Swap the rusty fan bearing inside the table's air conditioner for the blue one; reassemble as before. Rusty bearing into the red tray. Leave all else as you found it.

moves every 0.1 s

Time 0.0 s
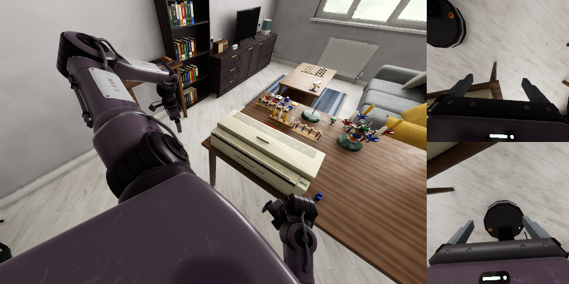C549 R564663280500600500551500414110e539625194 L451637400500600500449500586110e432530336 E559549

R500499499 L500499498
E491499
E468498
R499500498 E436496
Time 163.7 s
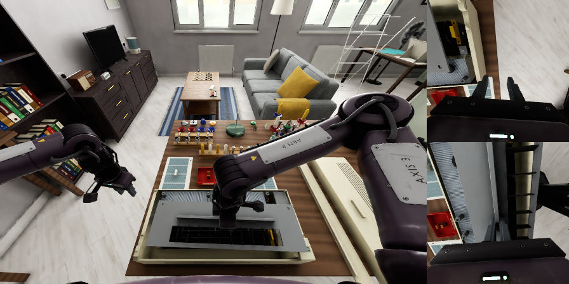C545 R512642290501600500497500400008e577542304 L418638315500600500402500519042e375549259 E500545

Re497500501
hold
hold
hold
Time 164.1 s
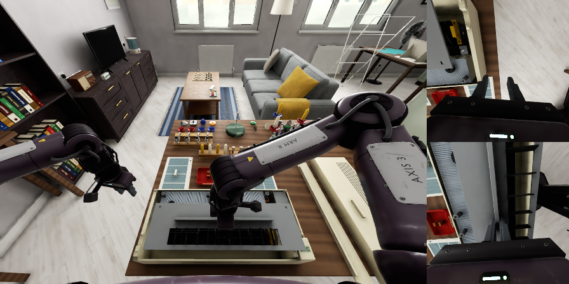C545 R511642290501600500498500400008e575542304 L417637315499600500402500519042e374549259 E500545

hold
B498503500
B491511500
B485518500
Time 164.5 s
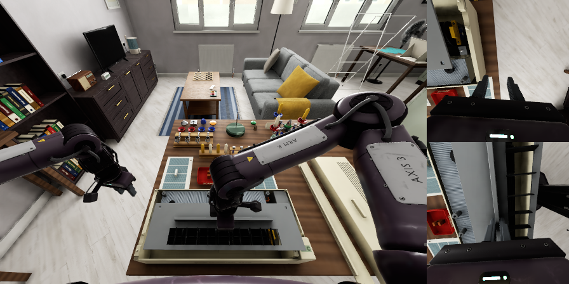C546 R510642290500600500498500400008e574542303 L417637315499600500402499519042e373549258 E500545

B485518500
B492510500
hold
R506501504499500501500
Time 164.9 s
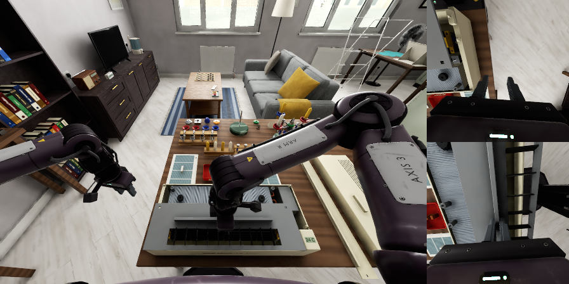C545 R512642291501600501498501400008e578542306 L419638316500600500402500519042e377550262 E500545

hold
hold
hold
hold
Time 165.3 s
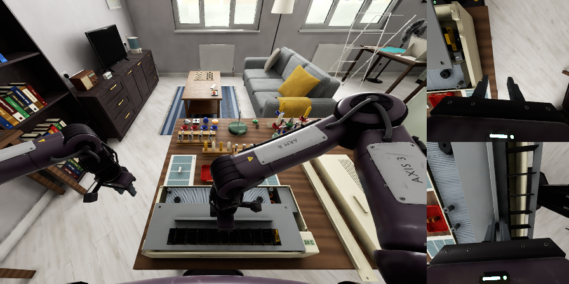C546 R510642290500600500498500400008e575542303 L417637315499600500402499519042e374549259 E500545

hold
R502499501
L503499500500500500500
R502500499
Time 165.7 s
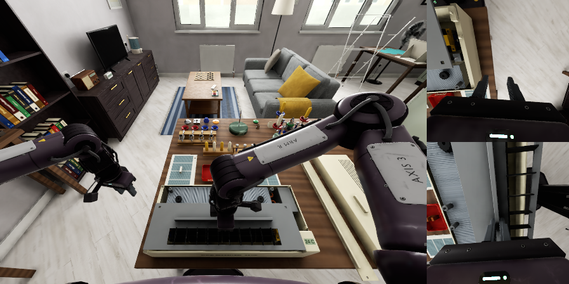C545 R511642290501600500498500400008e576542304 L418637315500600500402500519042e375549259 E500545

R501506498
R500513498
R501517499 L500499499
R502518500
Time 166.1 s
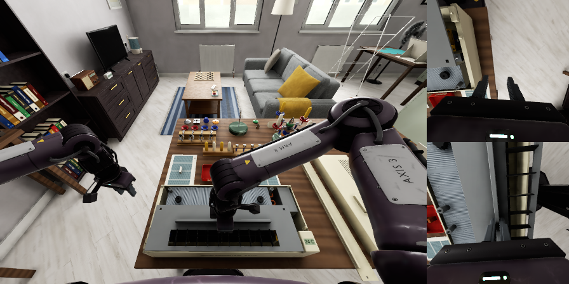C545 R511647290501600500498500400008e575545305 L417637315500600500402500519042e374550259 E500545

R502511500
hold
hold
hold
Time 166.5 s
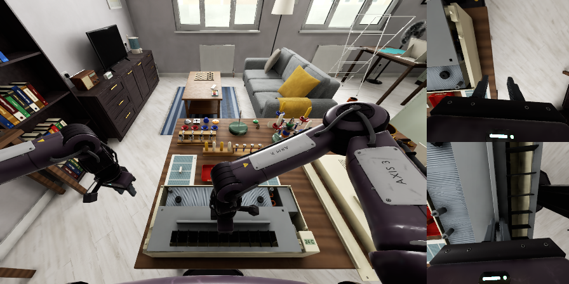C545 R511651290501600500498500400008e574547305 L417637315500600500402500519042e374549259 E500545

hold
R501499499
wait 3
R500500498
R499501498
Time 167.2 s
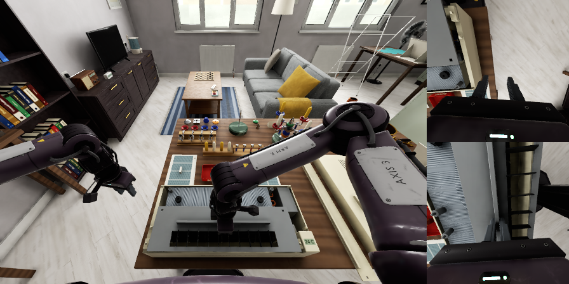C545 R511651290501600500498500400008e574548305 L417637315500600500402500519042e374549259 E500545

R499501498
hold
R501503499
R501508499
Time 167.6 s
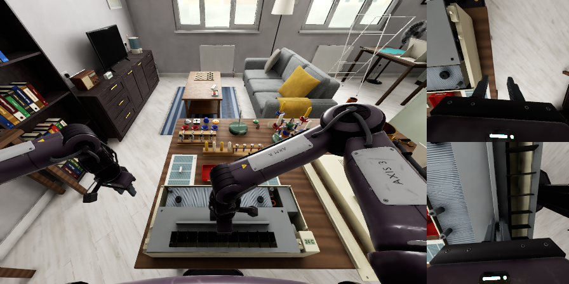C545 R511652290501600500498500400008e574549305 L417637315500600500402500519042e374549259 E500545

R501510499
R501509499
R501505499
hold
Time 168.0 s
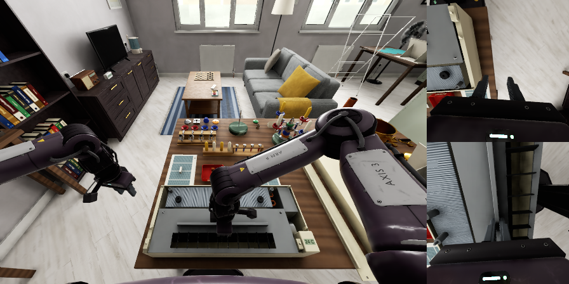C545 R511656290501600500498500400008e573551305 L417637315500600500402500519042e374549259 E500545

hold
R501503498
R501507499
R501506499
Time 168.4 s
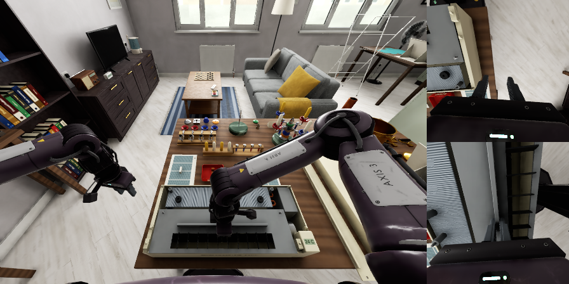C545 R510658290500600500498500400008e573552305 L417637315500600500402500519042e374550259 E500545

R501506499500500500500
hold
hold
R501503499
R501500499500500500523
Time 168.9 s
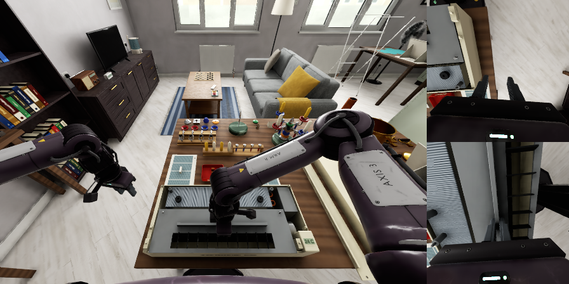C545 R510658290500600500498500400008e572552306 L417638316500600500402500519042e374550260 E500545

hold
R501499499
hold
hold
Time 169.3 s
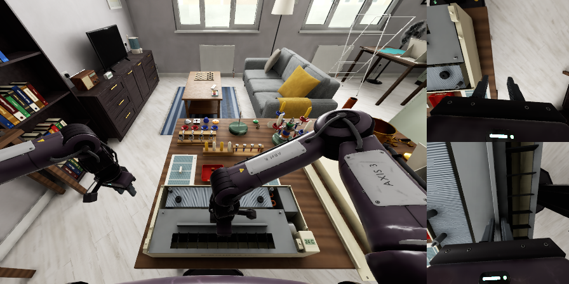C545 R510657290500600500498500400022e573552305 L417637315500600500402500519042e374549259 E500545

hold
R501498499 L503500499
R501491499 L512501499
R502482500500500500510 L524502500
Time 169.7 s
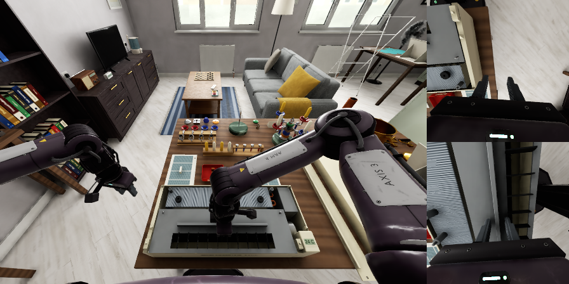C545 R511656290500600500498500400031e573551305 L419638315500600500402500519042e375549261 E500545

R510473504 L538504502
R520470510 L548505502
R530479517 L554506502e524497542
R538491521 L555506502e530490544
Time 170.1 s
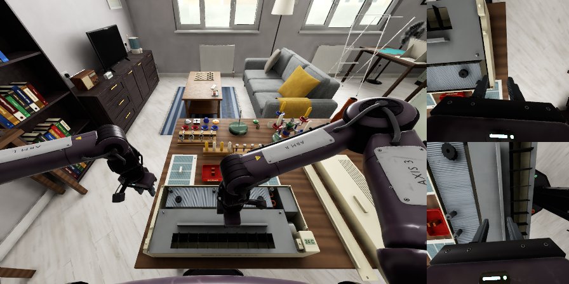C545 R518645294500600500498500400041e584543302 L439640316500600500402500519042e383549275 E500545

R541497522 L553506502e532493541
R541498523 L550506502e534501537
R540498523 L541505501e529502529
R540498523 L529503500
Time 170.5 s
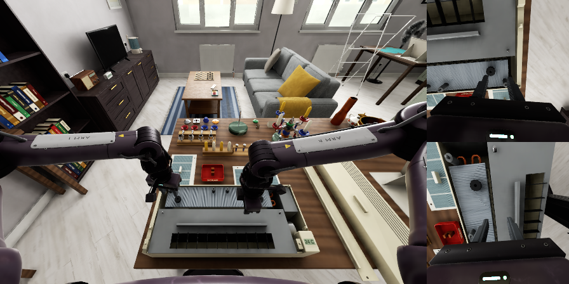C546 R533644303500600500498500400041e599540292 L457643317500600500402500519042e396547291 E500545

R540499522500500500500 L514501499
R538498521 L504500499
R530498517
R521499511
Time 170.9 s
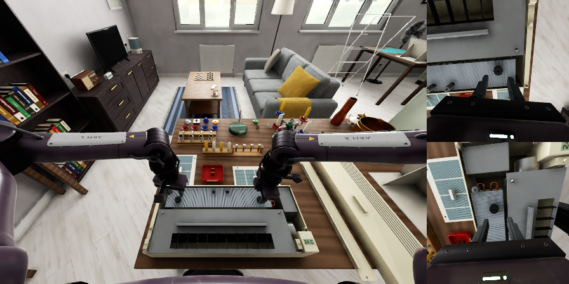C545 R552644313500600499498499400041e610541283 L463644317500600500402500519042e399548293 E500545

R510499506
hold
hold
hold
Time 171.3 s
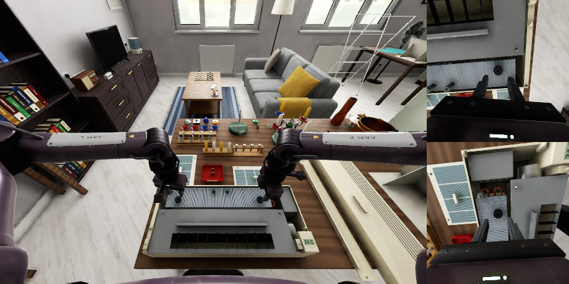C546 R554644315500600499498499400041e611541282 L463644317500600500402500519042e399548293 E500545

hold
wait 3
L499500499
hold
L499500498
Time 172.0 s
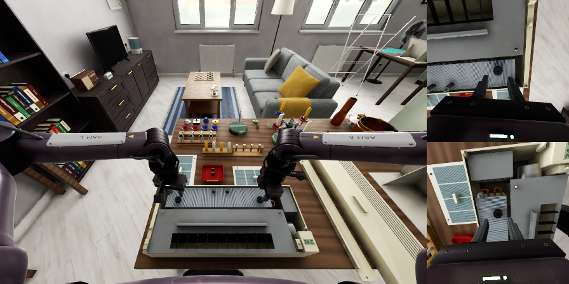C545 R554644315500600499498499400041e611541282 L463644317500600500402500519042e399548293 E500545

hold
hold
R500508499 L500508499
R500518499 L499518498
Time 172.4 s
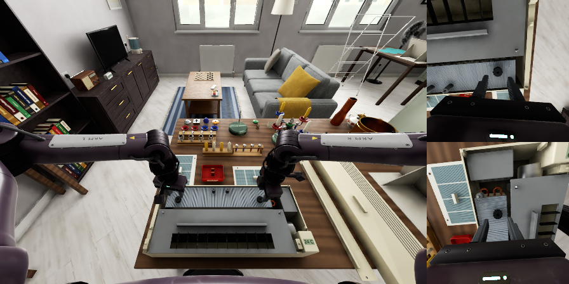C545 R554646315500600500498499400041e611541283 L463646317500600500402500519042e399549293 E500545

R500524499e498518505 L499523498
R499525499501500500500 L499524498
R500523498 L500522499
R500518499 L500518498
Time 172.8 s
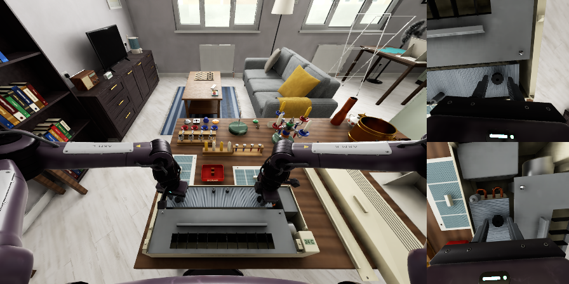C546 R554657315500600500498500400041e610547284 L463657316500600500402500519042e400554294 E500545

R500510499 L500510499
hold
hold
R500499498500500500460 L500499499500500500460
L500500499500500500460
